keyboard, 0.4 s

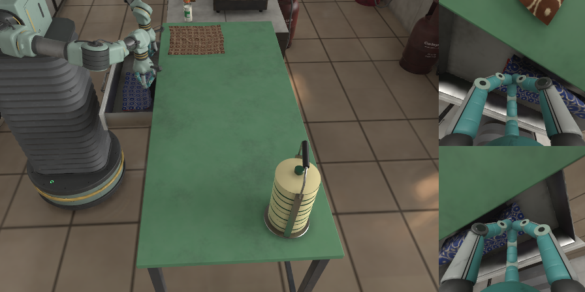R -336 1032 1324, 0 100 -4, -83 -2 -55, 1, tips 0 -8 145, 5 6 144, -8 6 142. L -357 1032 1591, 0 100 4, 89 2 -45, 1, tips 0 7 144, 5 -4 143, -10 -6 143. Base. Camera 1847, 1 74 67, 100 -1 0

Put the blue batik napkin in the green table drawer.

R> a16 f8 s2 k1 j1 x1 L> a18 f10 s2 j1 x1
